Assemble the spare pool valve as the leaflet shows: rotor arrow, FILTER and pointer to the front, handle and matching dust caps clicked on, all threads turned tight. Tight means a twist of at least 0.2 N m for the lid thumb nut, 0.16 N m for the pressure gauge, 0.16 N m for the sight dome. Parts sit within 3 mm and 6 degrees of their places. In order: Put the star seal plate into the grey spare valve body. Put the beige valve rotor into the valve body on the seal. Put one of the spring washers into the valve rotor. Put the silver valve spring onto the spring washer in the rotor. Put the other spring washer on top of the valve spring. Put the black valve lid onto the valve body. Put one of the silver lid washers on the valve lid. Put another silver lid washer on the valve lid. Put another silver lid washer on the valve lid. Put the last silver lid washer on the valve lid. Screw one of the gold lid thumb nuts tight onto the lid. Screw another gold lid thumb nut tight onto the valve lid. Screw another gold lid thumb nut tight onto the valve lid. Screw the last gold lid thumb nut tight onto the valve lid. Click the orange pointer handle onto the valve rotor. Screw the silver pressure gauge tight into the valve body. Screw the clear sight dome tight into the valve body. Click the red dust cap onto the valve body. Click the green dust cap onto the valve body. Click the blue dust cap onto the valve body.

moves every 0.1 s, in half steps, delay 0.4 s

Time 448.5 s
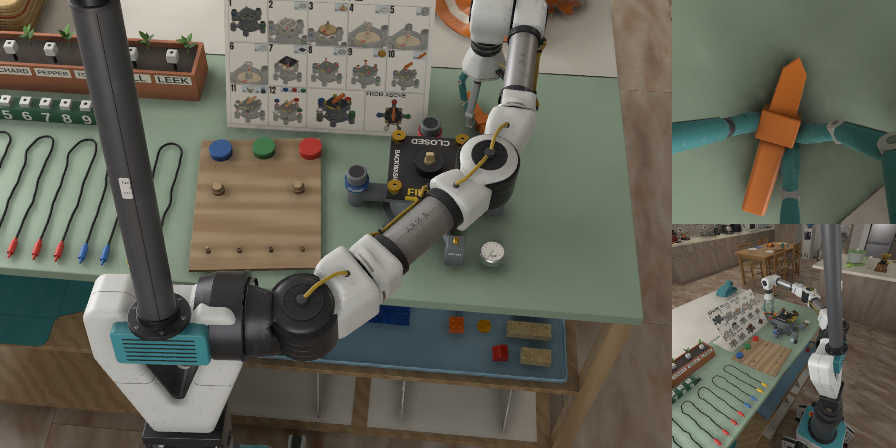C555 R565847556502600499400502490021t500474699i509510697m495510697e552779468

R494416490500502500500
R487396480500506500500i487481492m513475490
R475378459500508500500
R464372438500510500500i488481493m512475490
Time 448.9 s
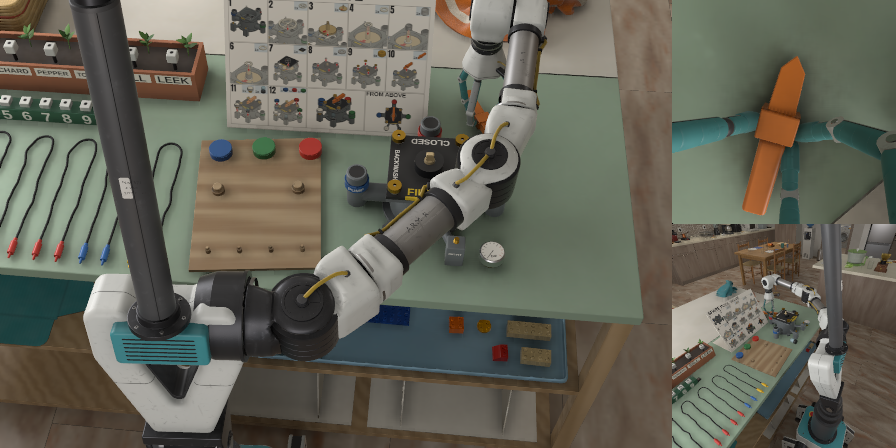C555 R565844556502600499400502490021t500473699i509509697m496508697e552777468

R450376416500510500500
R440388400502512501500t500529491i490481493m511474490e544468428
R431404386501512503500
R426416377501512503500i491481493m510474490
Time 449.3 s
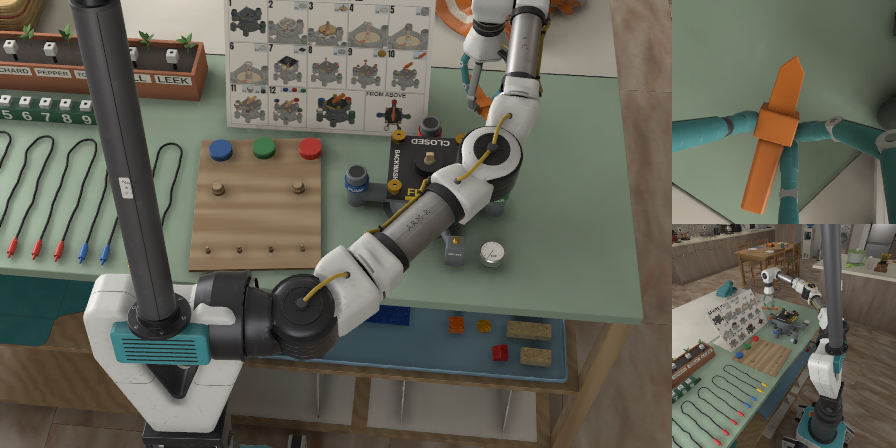C555 R563827553502600499400502493020t500472699i510508697m495508697e554770464

R423432374498512504500
R423448374499512502500i492481494m509474491
R427464380499510502500
R433476390499508502500i493480494m509475491
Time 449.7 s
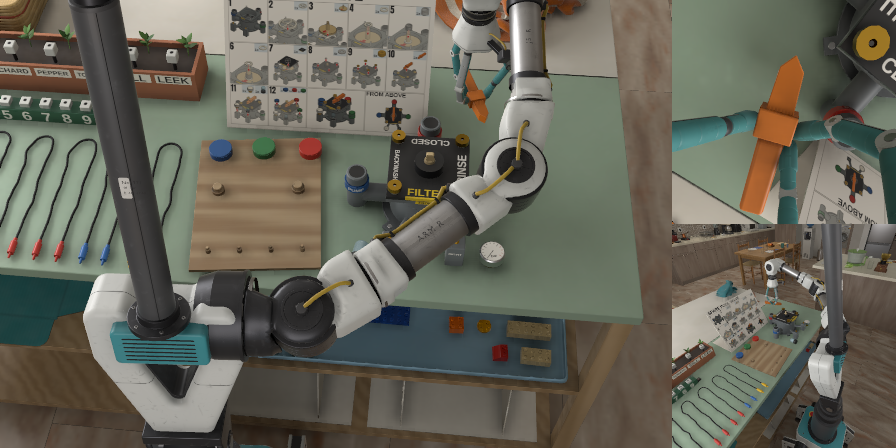C555 R553809537502600500400502500020t500471699i510508697m495507697e562766450

R443494408498508504500
R452508425
R465522448496504503500
R480528468
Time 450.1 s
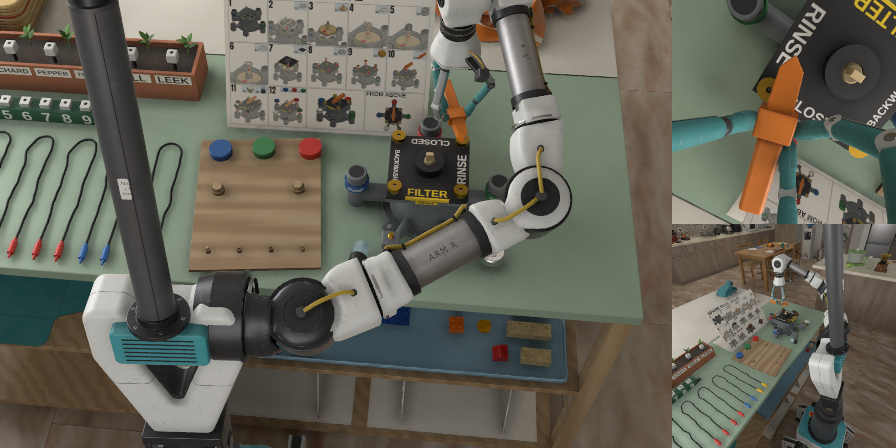C555 R542801517502600501400502506020t500471699i510507697m495507697e567767439

R489522486497502501500
Re503494484
hold
hold
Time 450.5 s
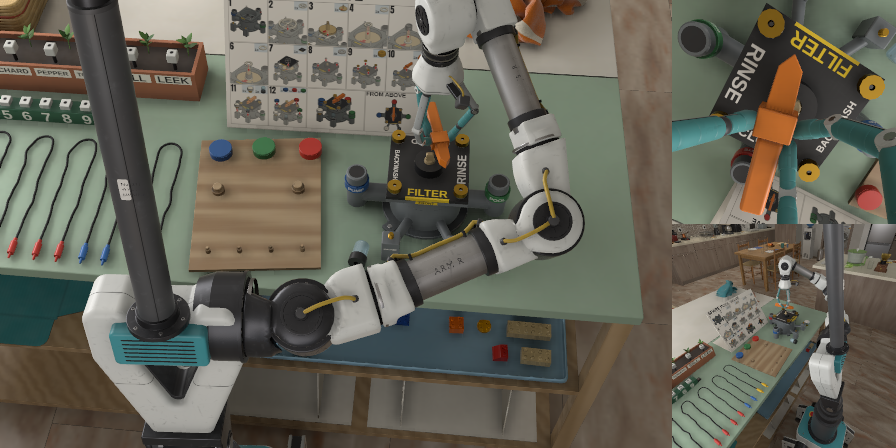C555 R534803505501600500400501509020t500471699i510507697m495506697e570770433

hold
Rt500531490i493480494
R497498501500508500500
R493498505498522499500
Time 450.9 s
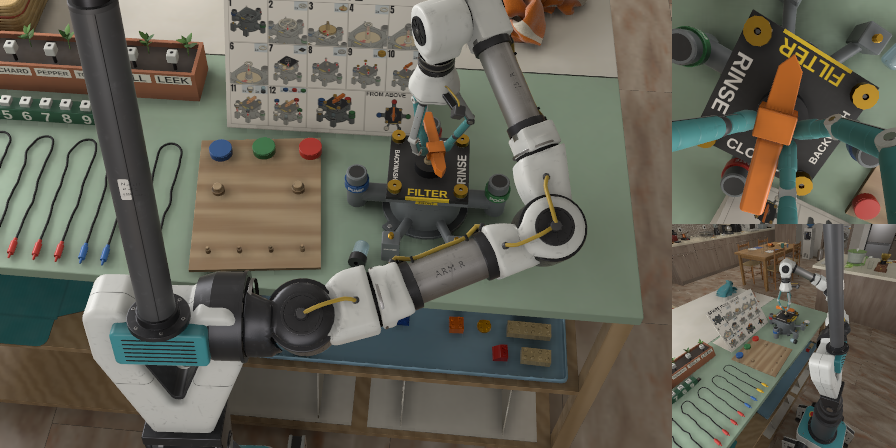C555 R534805504500600500400500510020t500471699i510507697m495506697e570769432

R492500512496534498500
R489502514495542497500
R492500512496536498500
hold
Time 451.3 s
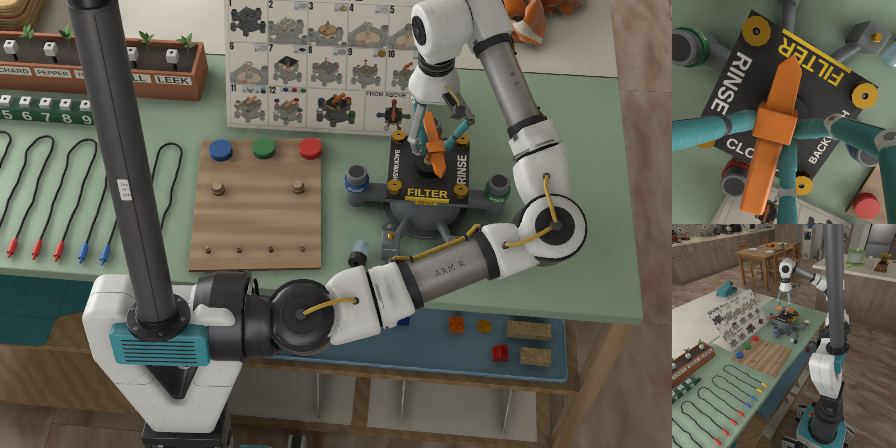C555 R534805504500600499401500514020t500471699i511506697m496506697e570769433

R496498500500510500500m508476492
R496498498
hold
hold
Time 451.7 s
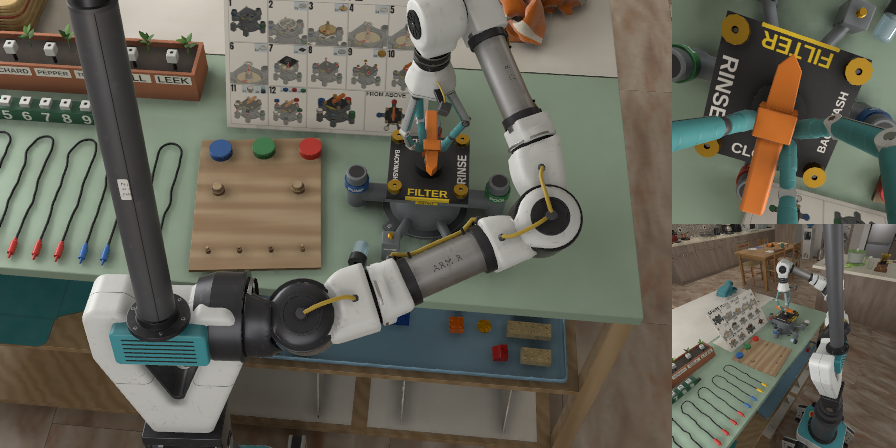C555 R533806507501600497406502534020t500471699i511506697m496506697e569768436

R498498499
R498500499500502500500
R498510499
R498520499
R496526498
R496526498e506502487
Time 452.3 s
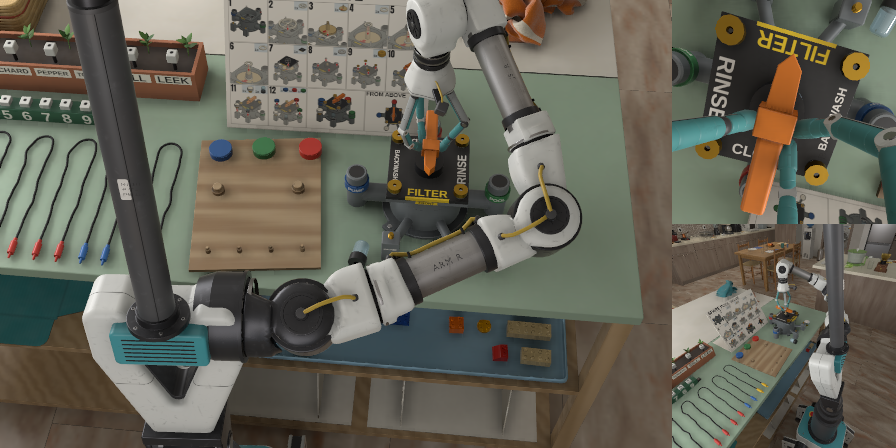C555 R533806507501600497406502535020t500471699i511506697m496506697e569769436

R496524498
R497520496
R497520496
R498524499
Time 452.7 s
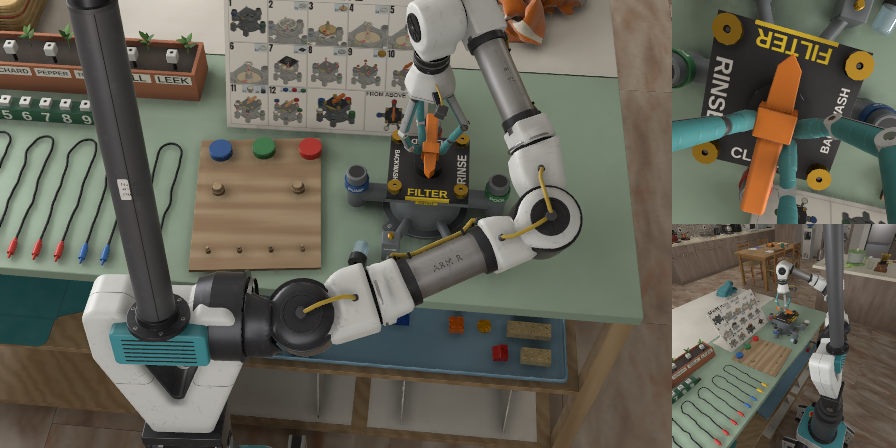C555 R533810507501600497407502536020t500471699i511506697m496506697e569770435

R500524500
Rt500530492i477487489m521485488
R501512498
R501502498
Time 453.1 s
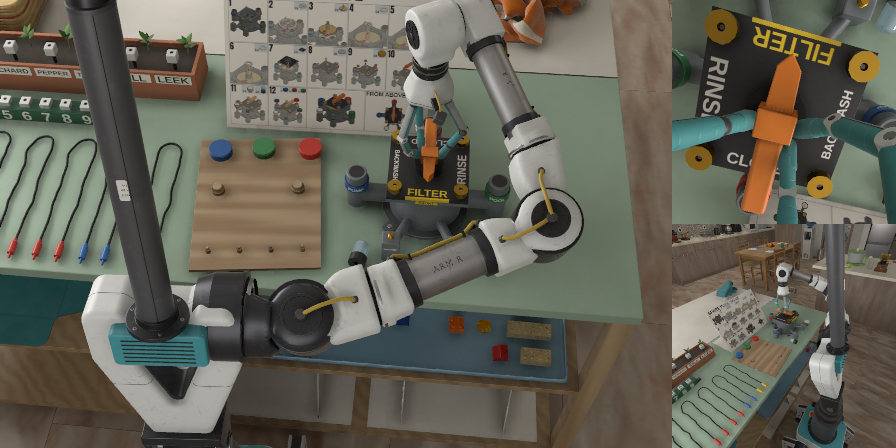C555 R532812507501600497407502536020t500470699i511506697m496506697e570769434

R499492497
R497490496
R497490496
Ri479483489m520482488
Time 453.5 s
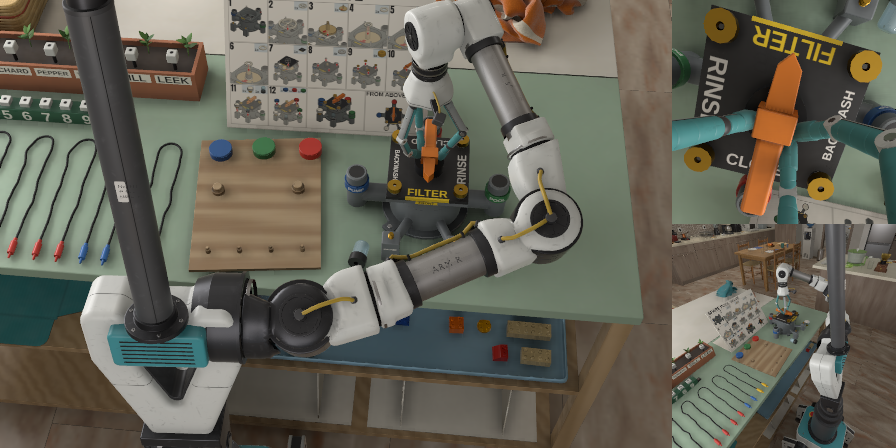C555 R533813507501600497407502536019t500471698i508508696m497507696e569769434

hold
hold
hold
R495492497t500514497i489491495m510490495
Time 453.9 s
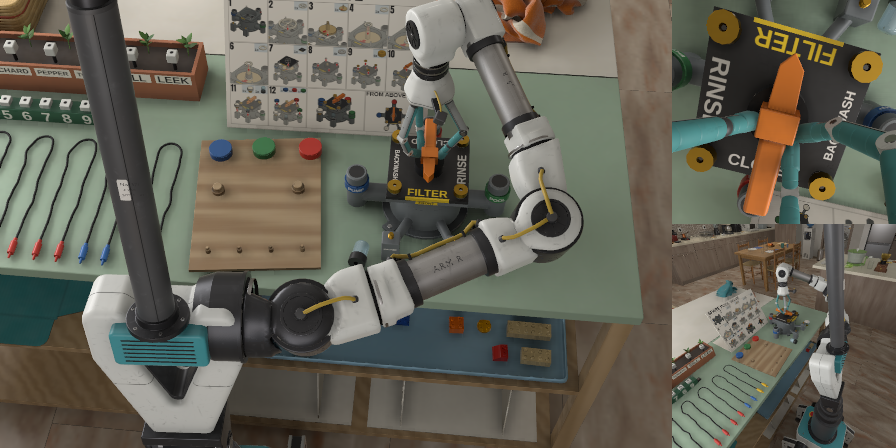C555 R533812507501600496407502536019t500472698i508509697m498508696e569769434

Rt500501500i500500501m500500501
R496490498t500499500i501501500m499501500
Rt500499500i501501500
R498490499t500499499i502500499m498500499
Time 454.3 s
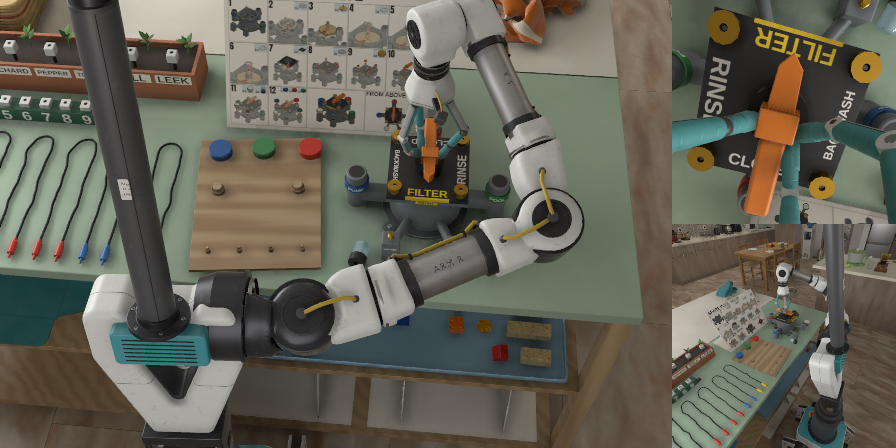C555 R533812507501600497407502536020t500472699i509509697m497508696e570769434

R496488498t500499500i503501500m498501500
R496468498t500491500i513506501m484505501
R497450496500498500500t500488501i517507502m475509502
R501442485500486500500t500491501i515506502m479507502
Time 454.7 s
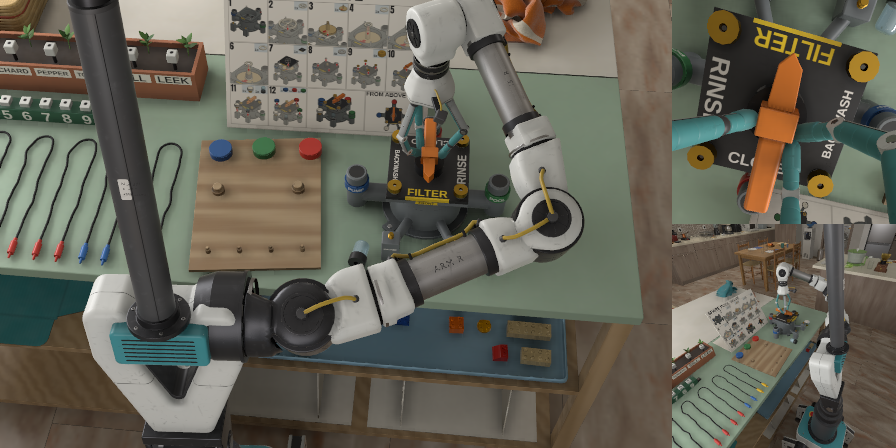C555 R533811507501600497407502536024t500469699i510510697m496509697e569769435

R505448471500470500500t500499500i509503501
R509458458502446501500t500503500m496501501e507478459
R511464450504426502500t500504500i502500500e512478444
R512470444504412502500t500504500e513482437
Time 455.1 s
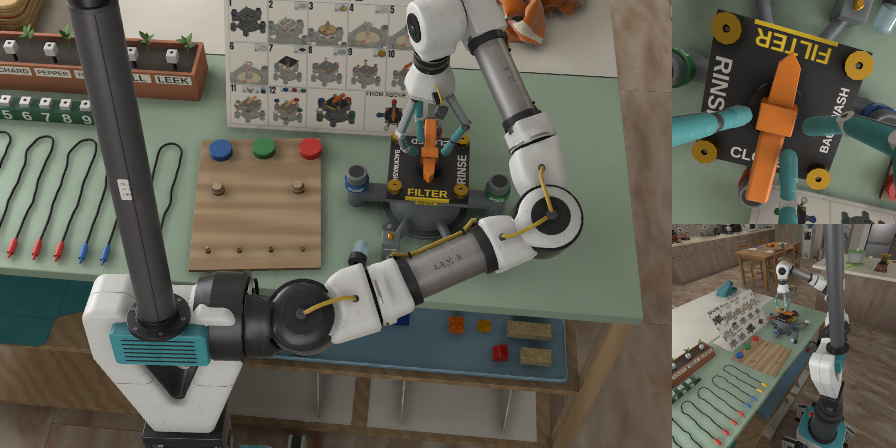C555 R533805507500600497406501534057t500458700i526517699m473517699e569767436

R512476444504410502500t500504500e513494442
R510486447502422501500e512502448
R508494455502440501500e510508456
R503500470500464500500e507508472
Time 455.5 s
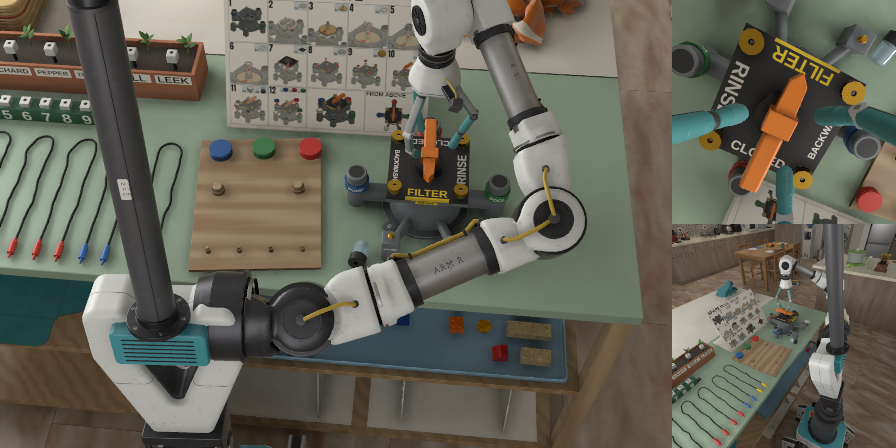C555 R535798499500600499400500498060t500462700i530518699m470518700e570764428

Re504504482
R498498495
hold
hold
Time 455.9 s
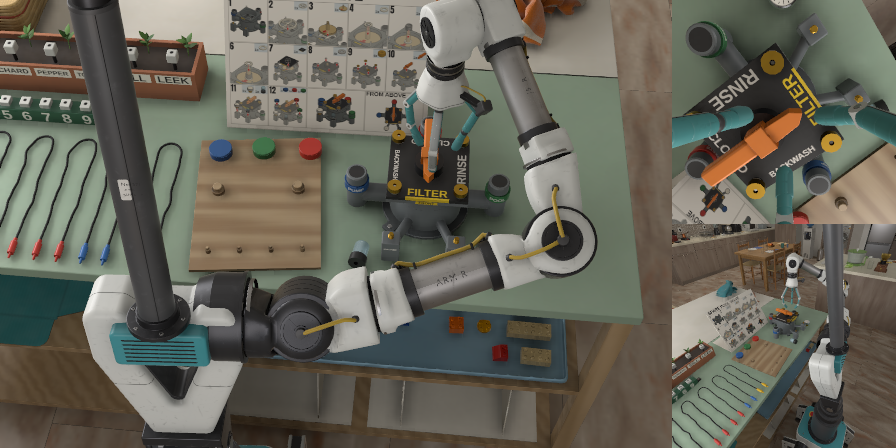C555 R537797492500600500408500461058t500464699i530518699m470518700e572764421

hold
B498497500
B491488500
B482475500
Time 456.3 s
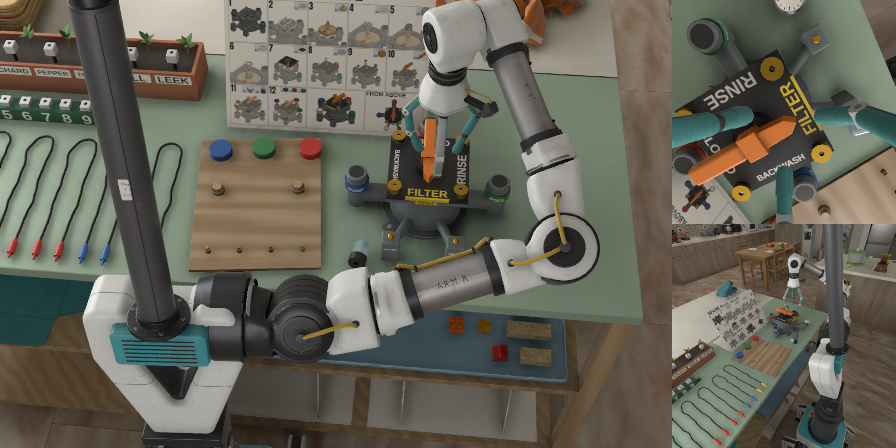C555 R537797492500600500409500459058t500464699i530518699m470518700e572763420

B473462500
B468454500
B466453501
B469457501
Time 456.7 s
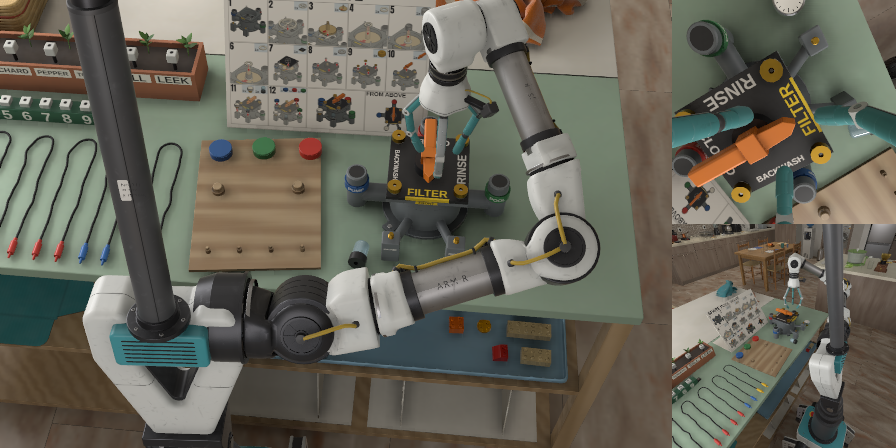C555 R538797490500600499409500459058t500464699i530518699m470518700e576764416

B475466500
B483478499
hold
hold
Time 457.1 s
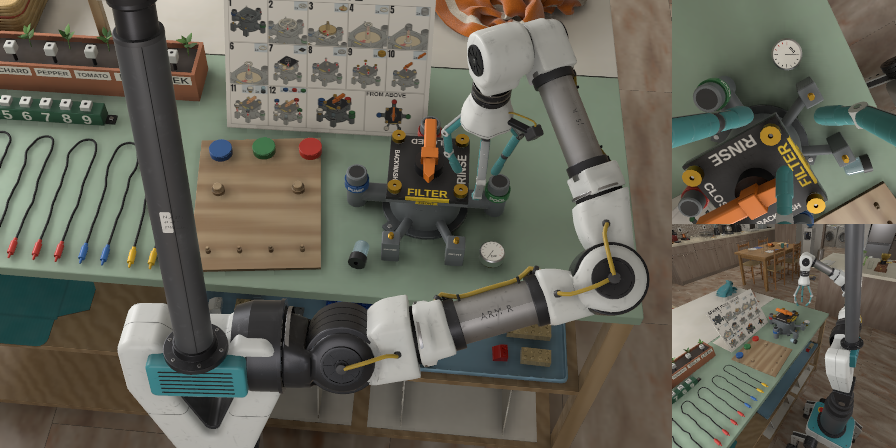C555 R558798476499600500409499459058t500464699i530518699m470518700e595764402

hold
hold
hold
hold
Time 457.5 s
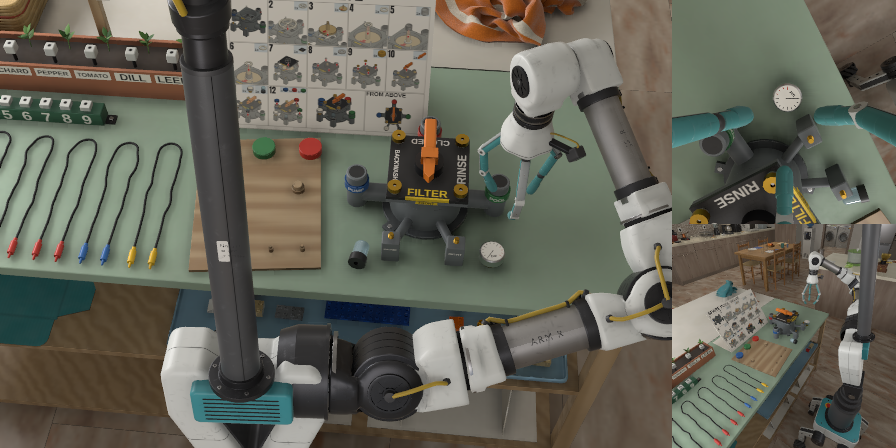C555 R566798469499600500409499459058t500464699i530518699m470518700e600762399

hold
hold
hold
hold
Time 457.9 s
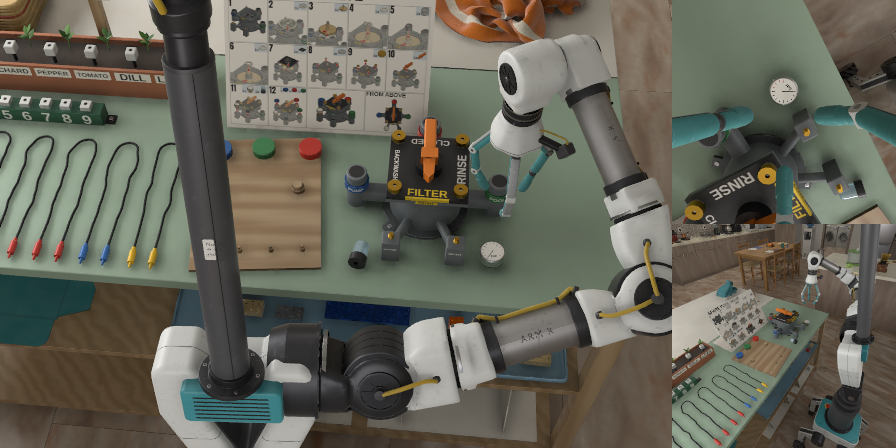C555 R564797470500600500409500459058t500464699i530518699m470518700e600763398

R496520498
R496546498
R495580497
R495600497
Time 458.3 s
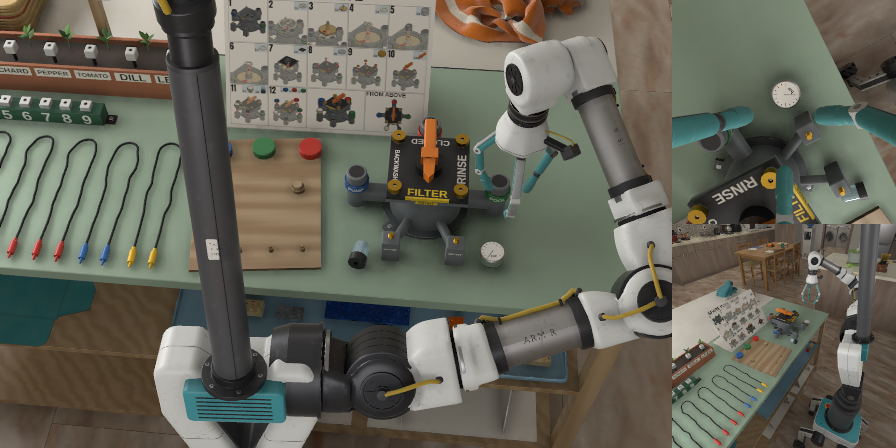C555 R565797470500600500409500459058t500464699i530518699m470518700e600763398

R495614497
R495618497
R495610497
R493596497
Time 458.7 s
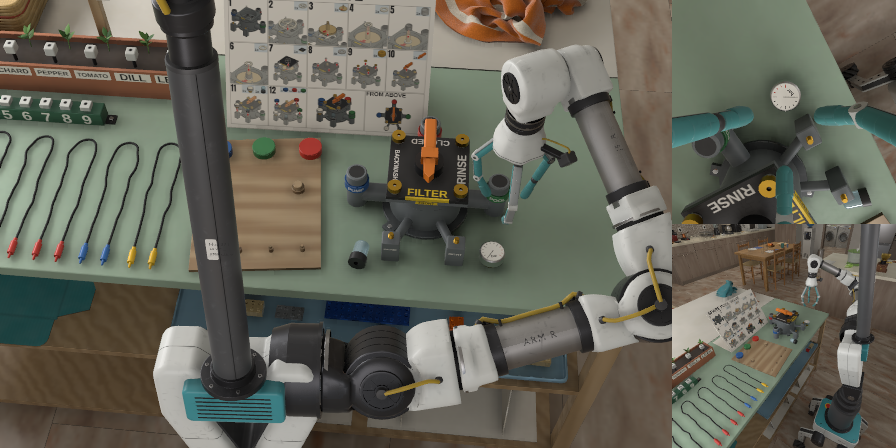C555 R564806470500600500409500459058t500464699i530518699m470518700e601768396

R495574497
R495556497
R496534498
hold
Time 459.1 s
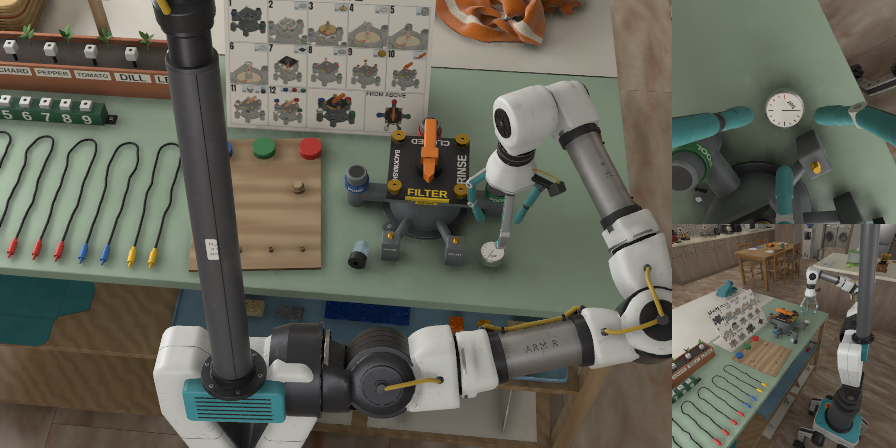C555 R564825470500600499409500459058t500464699i530518699m470518700e603776393

hold
hold
hold
hold
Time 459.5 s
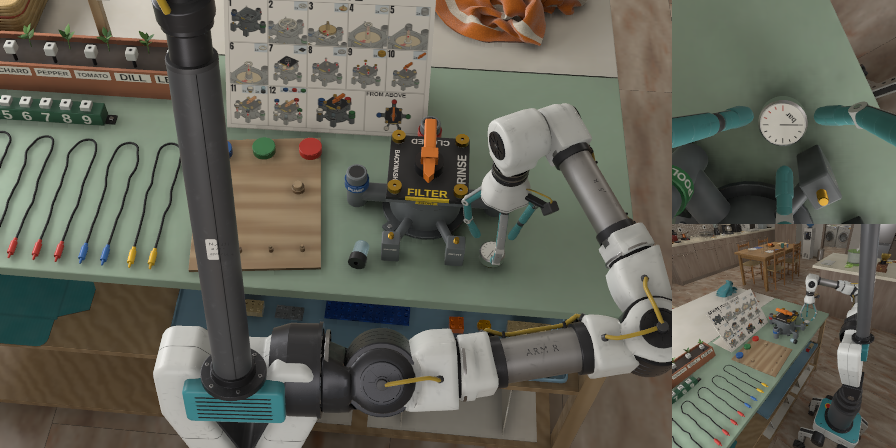C555 R563834470500600500409500459058t500464699i530518699m470518700e603778392

hold
R501498498
hold
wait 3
R498506499
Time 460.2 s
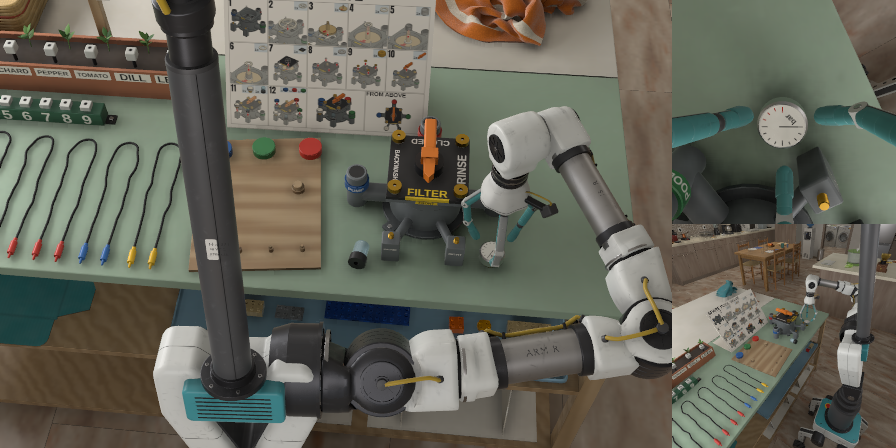C555 R563835470500600500409500459058t500464699i530518699m470518700e603779391

R497518501
R496528500
R496534498
R496530498
R499524497
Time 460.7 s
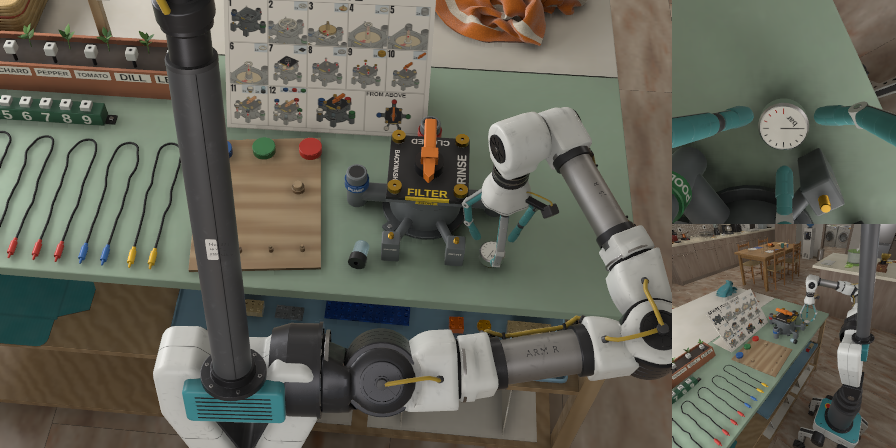C555 R564836470500600500409500459058t500464699i530518699m470518700e603779391

hold
hold
hold
R496498498
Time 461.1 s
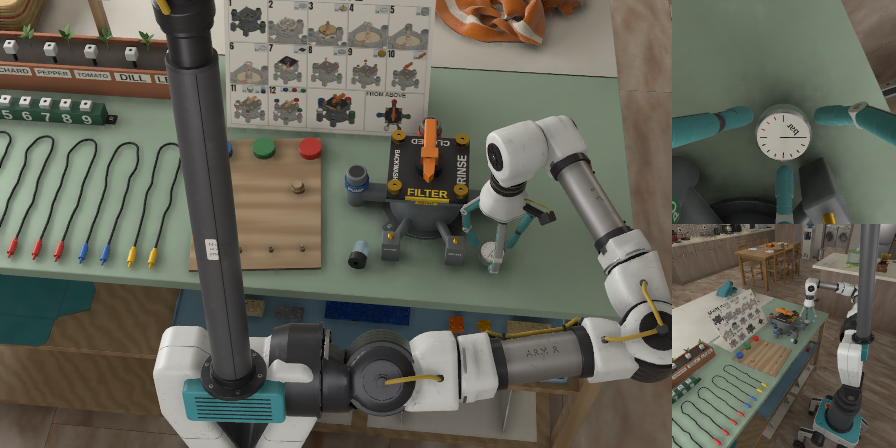C555 R564841470500600500409500459058t500464699i530518699m470518700e603780391

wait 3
Rt500503500i498499500m502498500
Rt500505500i496498500m504497500
Rt500505500m504497500
Rt500505500i496498500m505497500
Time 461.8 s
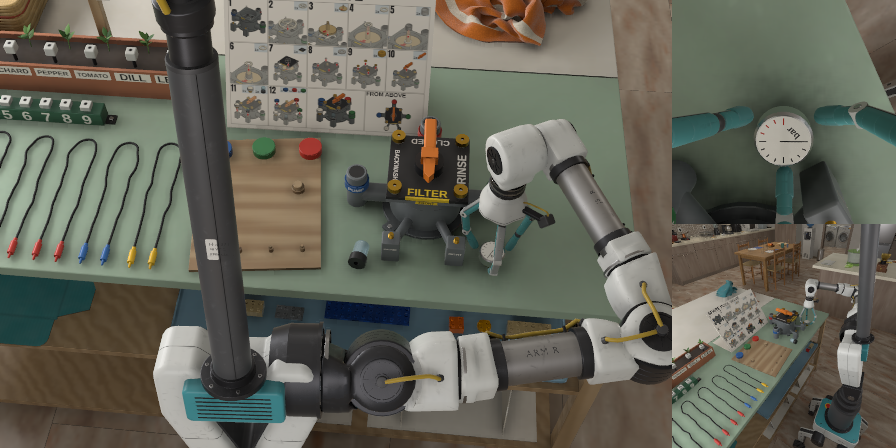C555 R563843470500600500409500459058t500465699i530518699m470518700e603780391

Rt500505500i496498500m505497500
Rt500505500i496498500m505497500
Rt500499500i496498500m501500500
Rt500503499i497498499m505497499
Rt500509497i490494497m511493496
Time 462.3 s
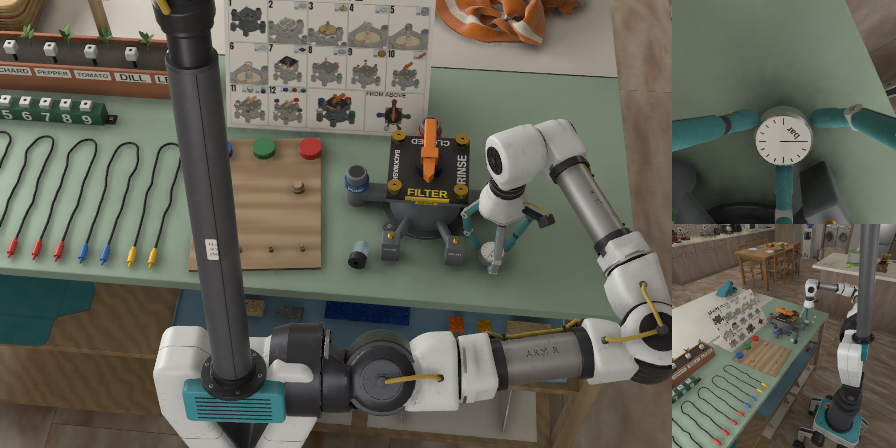C555 R563843470500600500409500459046t500471700i526515699m475514700e603780391

Rt500515496i484491495m518490494
Rt500515496i483490495m519489494
Rm518489494
R499494497
R499490497
R498482499
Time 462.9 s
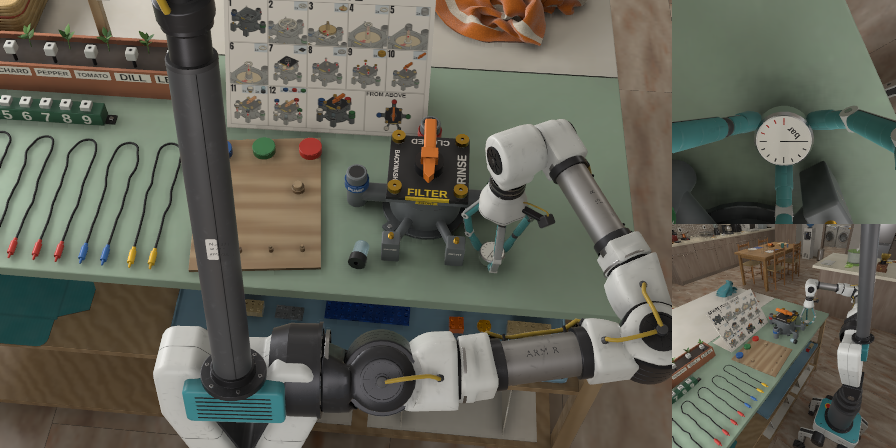C555 R563843470500600500409500459041t500473699i523514699m477514699e603780391

R498466499
R496446498501498498500
R495430497501486498500
R490418497501472498500
R480412499500450500500
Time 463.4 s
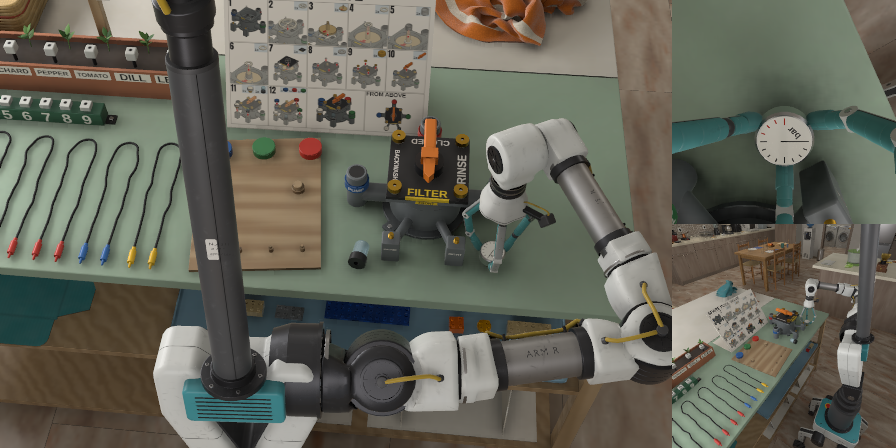C555 R564841470500600500409500459041t500474699i523514699m477514699e603780391

R468408502500432500500
R450410502498416499500e488452539
R433412505498406499500e485440544
R417422506499402497500t500513497i482491494m517488494
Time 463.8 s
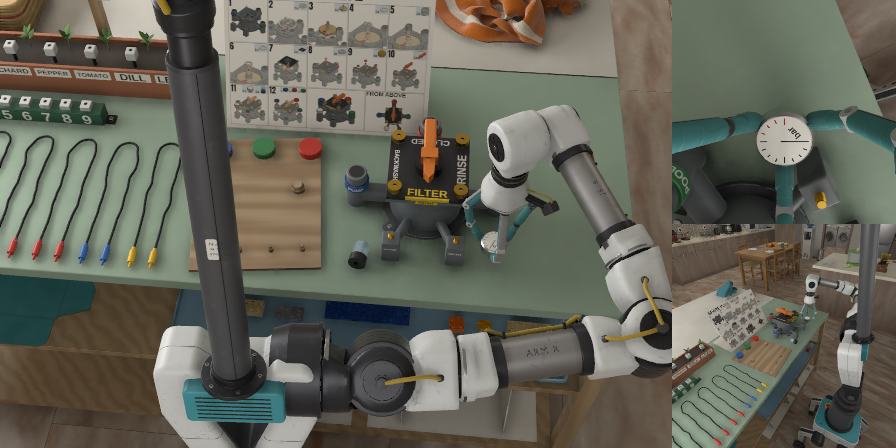C555 R563830470500600500413501451041t500474699i523514699m477514699e603777393

R406434506500402500500
R397450506500402500500
R392464507500402500500
R388482510500402500500e470454561
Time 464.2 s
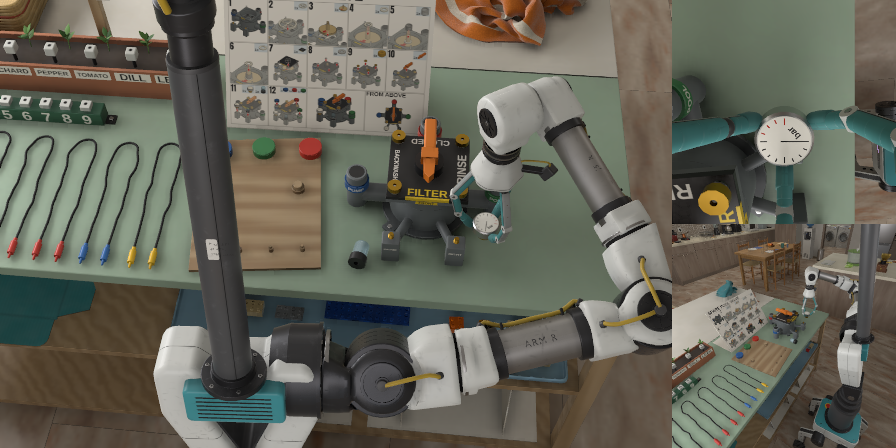C555 R553815471500600500451500413041t500474699i523514699m477514699e600767400

R387498509500402500500e468458560
R392520507500402500500
R402538506500404500500i484490495m518489494
R424554505499412502500
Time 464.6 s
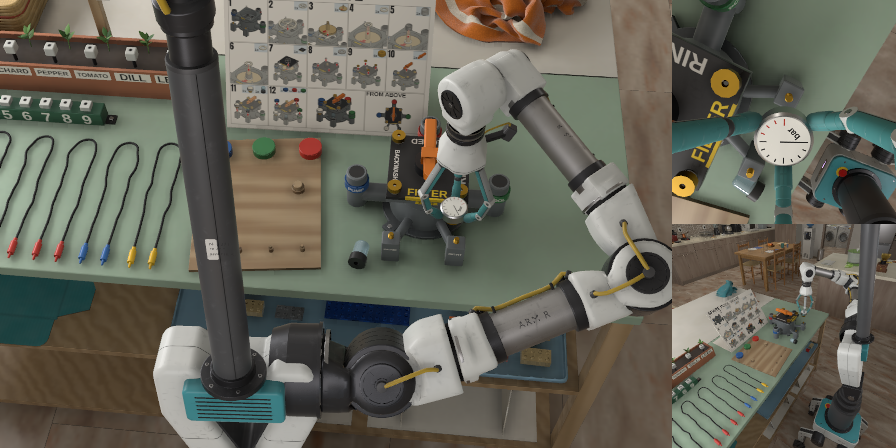C555 R539808472501600500498500400040t500473699i522514699m477513699e595758411

R447562503499426502500
R470558501501448503500
R486548497502470501500e505518503
R493528497502486501500
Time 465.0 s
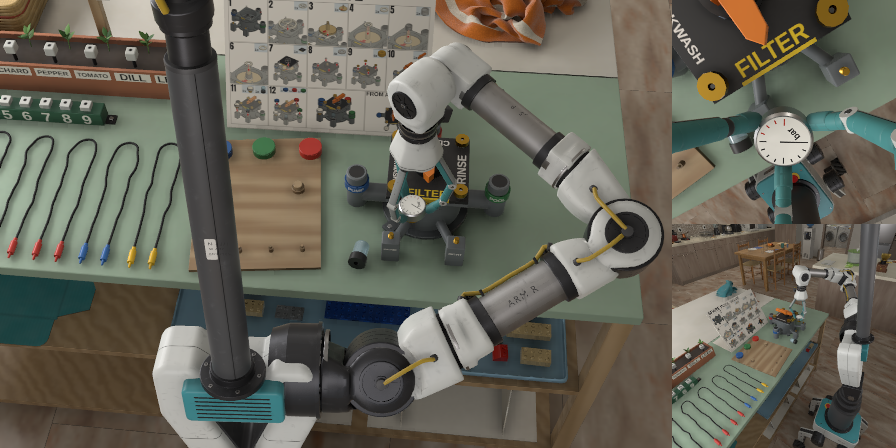C555 R522812474501600500551500414040t500473699i523514699m477513699e590754421

hold
hold
hold
hold
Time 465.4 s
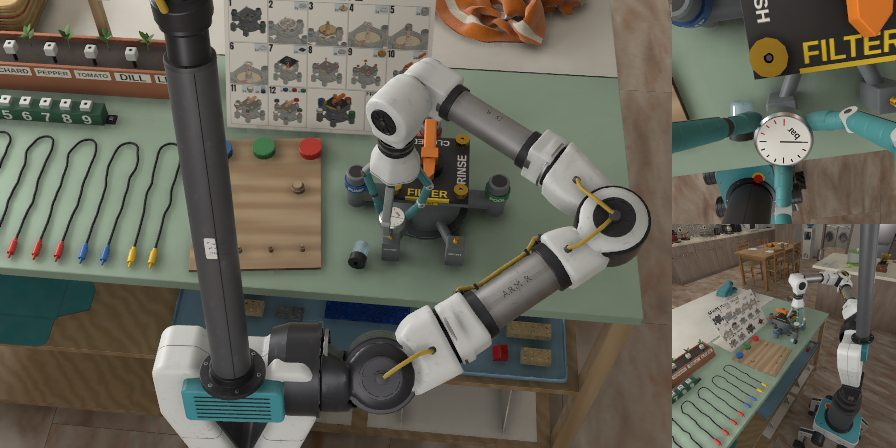C555 R517822474500600500574500432040t500473699i523514699m477513699e589756424

R498498499
R500500500
R500504500
R500506500
R498508499
R498508499
